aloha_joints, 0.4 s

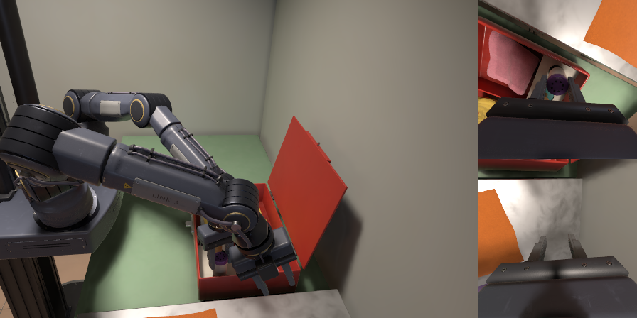R joints 58 33 42 77 -36 49 -105, 547 -505 264, 42 0 -91, 91 0 42, 44. L joints -48 90 1 35 -14 66 -15, 466 -295 108, 3 -8 -100, -94 -35 0, 39. Torso joints 577. Base. Camera 356 -936 815, 18 84 -51, 98 -17 7
[-0.834, 1.568, 0.014, 0.617, -0.239, 1.144, -0.265, 0.36, 1.014, 0.581, 0.734, 1.347, -0.626, 0.849, -1.825, 0.40, 0.577, 0.000, 0.000, 0.000]

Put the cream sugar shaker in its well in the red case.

[-0.824, 1.594, 0.012, 0.618, -0.242, 1.115, -0.268, 0.33, 1.014, 0.582, 0.734, 1.346, -0.626, 0.849, -1.825, 0.40, 0.577, 0.000, 0.000, 0.000]
